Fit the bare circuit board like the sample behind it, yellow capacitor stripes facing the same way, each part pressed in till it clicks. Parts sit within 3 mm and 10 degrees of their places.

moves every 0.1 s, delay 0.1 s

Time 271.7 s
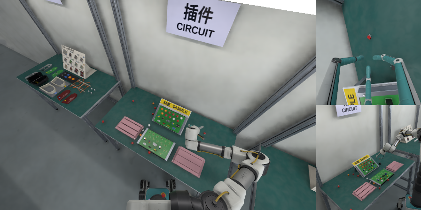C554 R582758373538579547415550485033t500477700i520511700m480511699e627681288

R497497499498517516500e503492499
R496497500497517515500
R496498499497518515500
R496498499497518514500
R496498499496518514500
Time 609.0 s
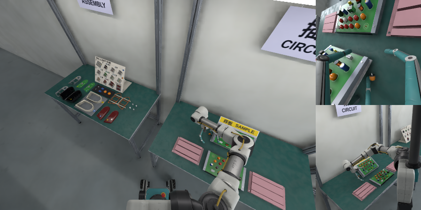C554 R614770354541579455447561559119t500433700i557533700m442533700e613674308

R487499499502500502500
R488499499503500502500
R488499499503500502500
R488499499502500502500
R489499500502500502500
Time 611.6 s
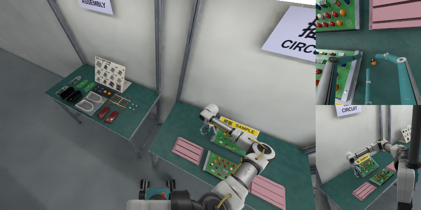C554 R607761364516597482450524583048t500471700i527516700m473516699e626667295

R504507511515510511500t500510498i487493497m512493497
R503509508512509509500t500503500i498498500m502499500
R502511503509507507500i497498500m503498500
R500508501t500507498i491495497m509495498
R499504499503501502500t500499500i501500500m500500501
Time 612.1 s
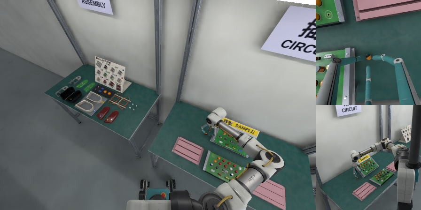C554 R607766369501600498460502592032t500478699i519511699m480511699e631667285

Ri502501501
R499498499
hold
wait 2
R499503499
R500508499
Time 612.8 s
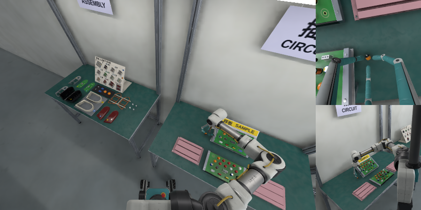C554 R607766369500600500461500592032t500477699i519511700m480511700e632668284

R500511499
R500512499
R499512499
R499513499
R499512500
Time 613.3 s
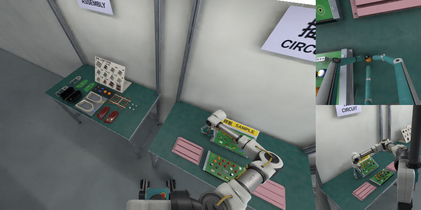C554 R607771369500600500461500592032t500477699i519511700m480511700e631670285

R499510499
R499505499
hold
hold
hold
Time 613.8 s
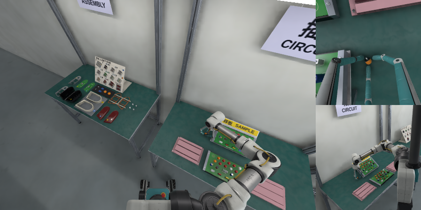C554 R607775369500600500461500592032t500477699i519511700m480511700e631671285

Rt500505500i495497500m505497500
Rt500511500i491495500m510495500
Rt500503499i495498498m505497498
Rt500507498i490494497m510494497
Rt500511496i486492494m514492494
Rt500511497
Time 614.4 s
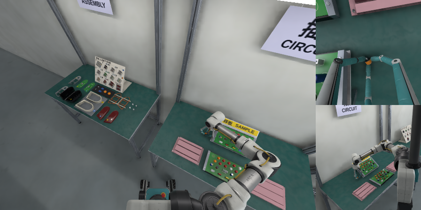C554 R607775369500600500461500592017t500484698i513507698m487507699e631671285

hold
Rm513492495
R499499499i487493495
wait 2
R499494499500496500500
R499490499500492500500
R499488499500486500500
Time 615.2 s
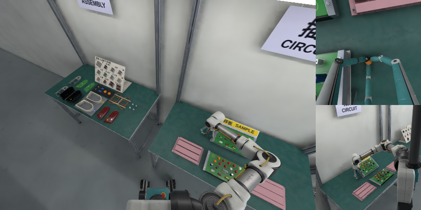C554 R607775369500600500460500592015t500486698i512507698m488507699e631671285

R499489499500481500500
R499490499500477500500e501494500
R498490499500476500500
R498490499500476500500
R498491499500476500500
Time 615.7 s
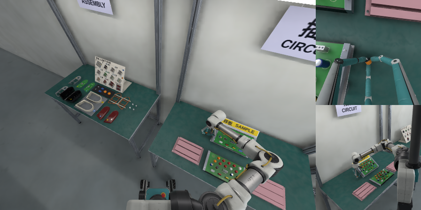C554 R607771369500600500436500576015t500486698i512507698m488507699e631669285

R498491499500476500500
R498491499500477500500
R497490499500477500500
R497490498500477500500
R496491499500476500500
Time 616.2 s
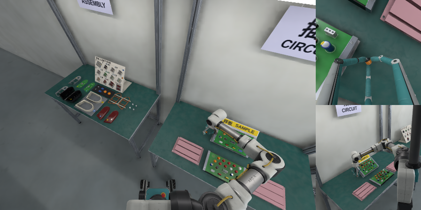C554 R607768369500600500413500549015t500486698i512507698m488507699e632668284

R496491499500476499500
R495492499500476499500
R494493499500476500500e499496503
R493495498500476500500
R492498498500476500500
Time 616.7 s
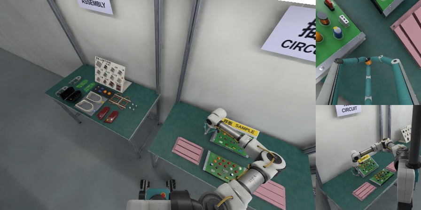C554 R605764369500600500401500514015t500486698i512507698m488507699e632667284

R492501498500477500500i486493495m514493495
R493503499500477500500
R495505499500477500500
R496506499500476500500
R496506499500476500500
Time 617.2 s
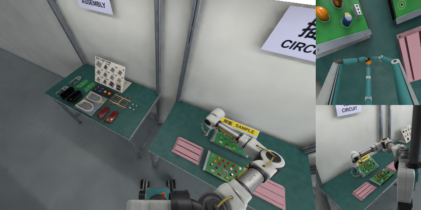C554 R602765369500600500403500478015t500486698i512507698m488507699e631667285

R497506499500476500500
R497506499500477499500
R498507498500477499500
R498506499501476500500e499500502
R498506499501476500500
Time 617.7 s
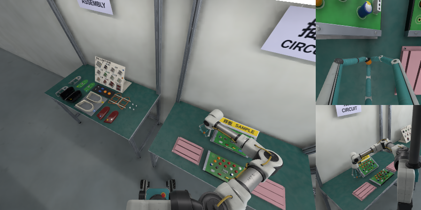C554 R602769369500600500417500444015t500486698i512507698m488507699e631668286

R498506499500476500500
R498507499500477500500
R499507499500478500500
R499507499500481500500
R499504498500487500500
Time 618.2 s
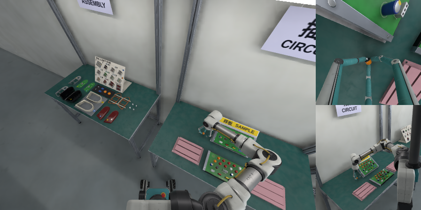C554 R601773369500600500442500418015t500486698i512507698m488507699e630669287

hold
R499499499
hold
hold
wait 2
R500503499
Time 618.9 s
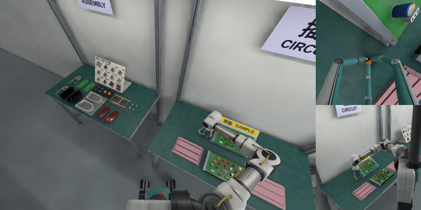C554 R601774369500600500452500412015t500486698i512507698m488507699e630669287

R501506500
R500506500
hold
R499500499
hold
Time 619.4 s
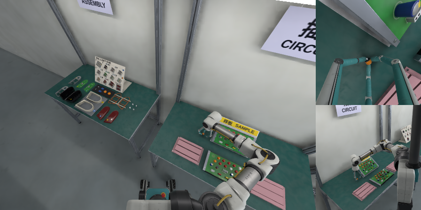C554 R602776369500600500452500412015t500486698i512507698m488507699e630670288

hold
Rt500504499i493497498m507496498
Rt500499500i500499500m500499500
Ri501500500m499500500
Rt500498500i501501500m499501500
Rt500498500i501501500m498501500
Rt500497500i502502500m497502500
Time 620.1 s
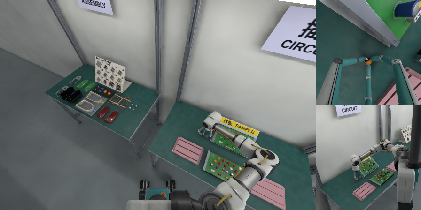C554 R602776369500600500452500412019t500483698i513508699m487508699e630670288

Rt500497500i504502500m496503500
Ri505503500m495503500
Rt500499500
Rm497502501
Rm498501501
hold
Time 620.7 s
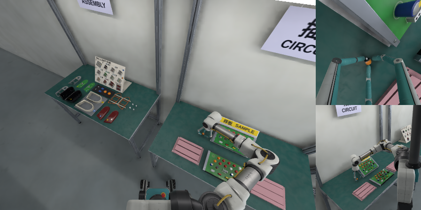C554 R602776369500600500452500412027t500481698i518511698m482510698e630670288

hold
R499497499i499500500
R499495499m499501501
R499490499i499499500
R499486499501501498500t500499500i501500500
R497485498504503494500t500498501i502500501
R495488497507506489500t500498501i502501501
R493492495509508485500t500498501
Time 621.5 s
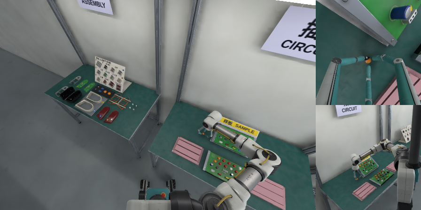C554 R602773369502600501451502413029t500480699i518510698m481511699e630669287

R492495495511510484500m499500500
R491497495512510483500e498505502
R491499494513510483500e496506505
R490500494514509484500
R490500494514509484500
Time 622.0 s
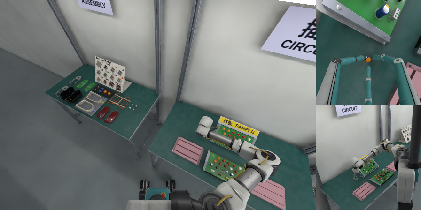C554 R600770368527595515443528423031t500478700i519511699m480511699e630670287

R490501494515509485500
R491501495515509485500
R491502495516509485500
R492501495516508485500
R491502495516508485500
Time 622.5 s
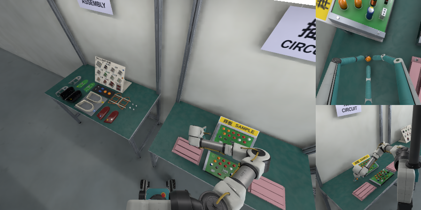C554 R599770367551581529443557441032t500478700i519511699m480511699e626677291

R492503495516507485500
R492503495517507485500
R493503495518506485500
R495504495517505487500
R496504497514504489500
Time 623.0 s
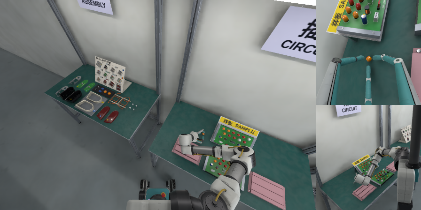C554 R597770366570558540453581464032t500478700i519511699m480511699e617688298

R498502498509503493500
hold
hold
hold
hold
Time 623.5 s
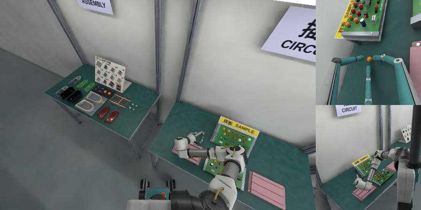C554 R597771366577546544461589477032t500478700i519511699m480511699e613694300

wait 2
R504503504500501499500
R509506508501503499500
R511507509
R510505507
R508503504
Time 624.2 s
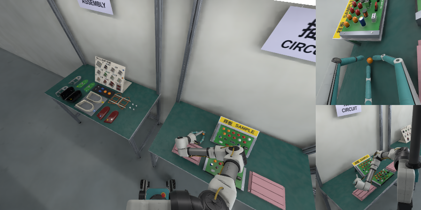C554 R600773368579545543461589479032t500478700i519511699m480511699e612695300

R506502502
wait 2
R500499500
hold
Ri501502501
Rm500502501
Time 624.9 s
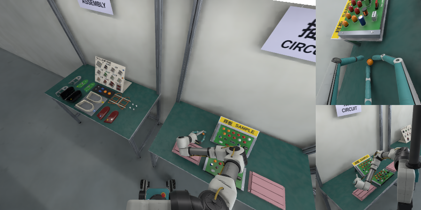C554 R602774369579545543461589479031t500478700i519510699m480510699e612695300

hold
Rt500503500i498500501m502500501
Rt500505500i495498500m505498500
Rt500505500
Rt500505500i494497500m505497500
R499498499500500500500t500505500i495497500m505497500
Rt500505500i499500500m501500500
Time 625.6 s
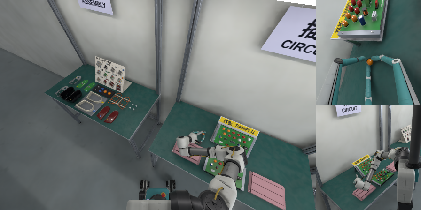C554 R602774369579545543461589479021t500484700i515508700m485508700e612695300

Rt500505500i500501499
Rt500505500m500501499
Rt500505500
R499499499t500501499i496498499m504498499
Rt500505498i491495497m510495497
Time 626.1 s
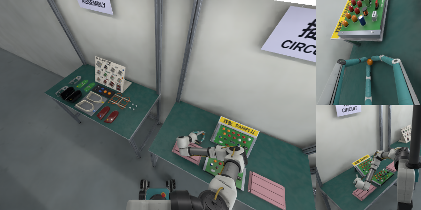C554 R602774369579545542461589479017t500490700i515509700m484509700e612695300

Rt500506497i489494496m511494496
Ri490495497
Rm510496497
hold
Rm509497497
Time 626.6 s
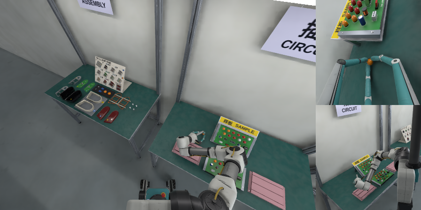C554 R602774369579545543461589479014t500491699i514507699m486507699e612695300

hold
hold
R499491499e504493501
R500482499499500502500
R502474495495500507500
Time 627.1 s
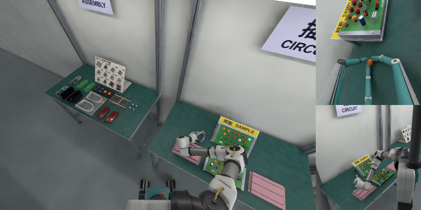C554 R602773369579545543460589479014t500492699i514507700m486507699e612694300

R504472490491500513500
R506473484488500517500
R507476480487500519500
R507480477486499520500
R508483476486499520500
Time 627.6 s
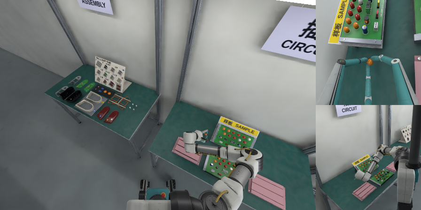C554 R604764363566567534443575466014t500492699i514507700m486507699e624683292

R509485475487499520500
R509487475487499519500i489496496m510497497
R509488474487499519500
R509490474487499520500
R510491474487499520500
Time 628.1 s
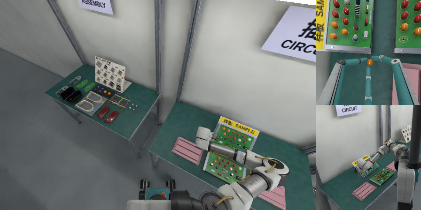C554 R606760351542588519425546452013t500492699i514507699m486508699e635670276

R510492474487499520500
R510492475487499520500
R510494475487499520500
R511495474487499520500
R510497474487498521500
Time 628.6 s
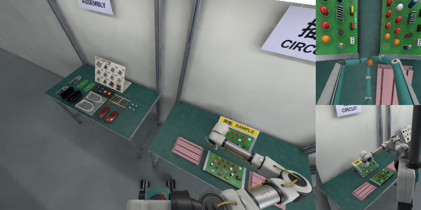C554 R609758339513599501417512445013t500492699i514507699m486508699e641662262

R510498474488498521500
R510500474488498521500t500504499i489497497
R510502474488499520500
R510505475488499520500
R508510481490499517500
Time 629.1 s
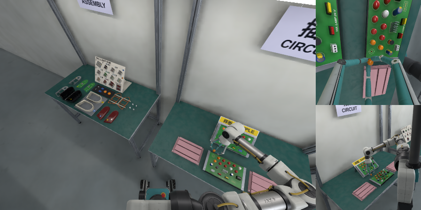C554 R612758327482597483421475444014t500492699i514508700m486508699e643659254

R505513487492499514500
R502510493495499509500
R500505496
hold
hold
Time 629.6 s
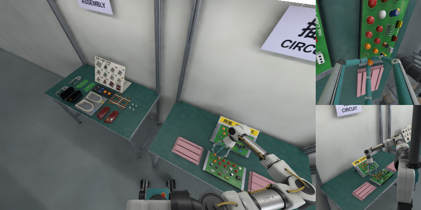C554 R612762322466590474427457446014t500492699i514508700m486508699e642660255

hold
hold
hold
R498504498504500493500
R497510497508500487500
R497514496510500485500
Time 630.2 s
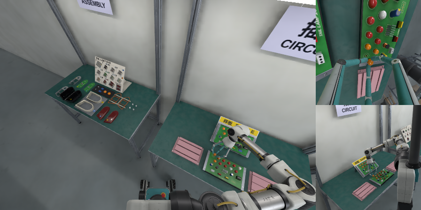C554 R612764322470592476425462446014t500492699i514508700m486508699e642660255

R497513497509500488500
R498510498
R498506499
hold
R499501499
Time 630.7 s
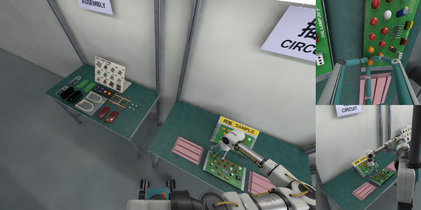C554 R613769322483597484421477443014t500492699i514508700m486508699e643660251

R499501499
R499502499
Rt500503499i489496496
Rm510497497
hold
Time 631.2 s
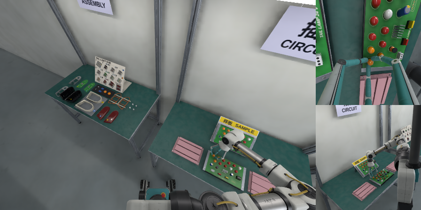C554 R613770322483597485421477443013t500492699i514508699m486508699e643660251

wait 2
R499499499
R499500499
hold
R499501499
hold
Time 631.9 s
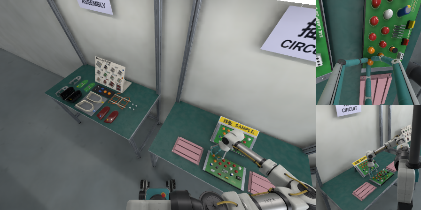C554 R613770322483597485421477443013t500492699i514508699m486508699e643660251

hold
R498498499
R498497499t500501500i491498497m508498498
Ri497499499m503499499
Rt500500499i500501500m499500500
Rt500499500i501501500m499501500
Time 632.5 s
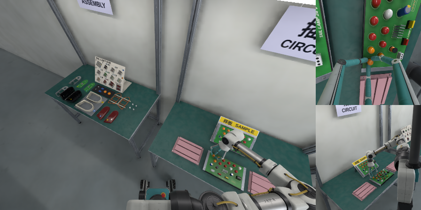C554 R613770322483597485421477443014t500492699i514508699m486508700e643660251

Rt500498500i501501500m498501500
Rt500498500i502502500m498502500
Rt500494500i504503500m496503500
Rt500492500i503502500m498502500
Rt500493501i501500500m501500500
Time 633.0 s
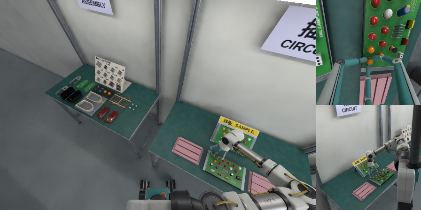C554 R613770322483597485421477443021t500488699i517510700m483510700e643660251

Rt500495501i498499500m502499500
Rt500492501i500500499m499500500
R499498499t500491501i501501500
R499497499t500491501i501501500
R499496499
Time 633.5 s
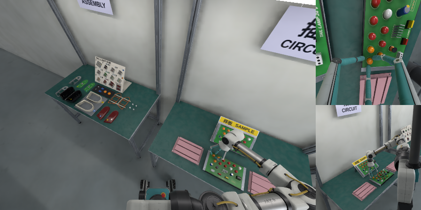C554 R613770322483597485421477443030t500479699i519511699m481511700e643660251

R499495499t500498501
R499490499t500502500
R499487499t500504500
R499484500
R499485499501500499500t500503500i498499500m503498500
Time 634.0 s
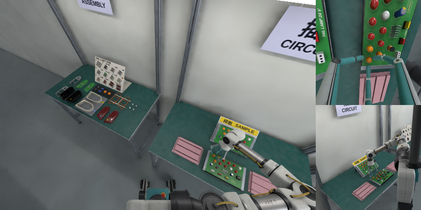C554 R613767322483597485421477443031t500477700i519511699m481511700e643659250

R497489497504500494500t500506500i496498500m505497500
R494495494509500490500i496498500
R491500492511500487500t500506500i496498500m505497500
R491502492512500487500t500506500i496497500m505497500
R493501494508500491500t500506500i496497500m505497500
